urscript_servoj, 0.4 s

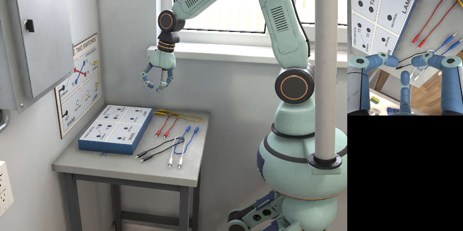R joints 12 6 114 14 41 163, 435 -58 985, 19 9 -98, -98 9 -19, 26, tips 0 -21 133, 19 10 132, -18 11 133. Torso joints 230. Base. Camera 167 1156 1465, 15 -89 -43, -99 -17 1
servoj([0.2056, 0.1107, 1.9879, 0.2503, 0.7169, 2.8439])
rq_move(208)
set_thumb([0.000, -0.021, 0.133])
set_index([0.019, 0.010, 0.132])
set_middle([-0.018, 0.011, 0.133])
set_torso([0.230])
set_base([0.000, 0.000, 0.0000])

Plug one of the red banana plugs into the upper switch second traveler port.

servoj([0.2054, 0.0968, 1.9742, 0.2528, 0.7272, 2.8452])
set_index([0.018, 0.011, 0.133])
set_torso([0.188])
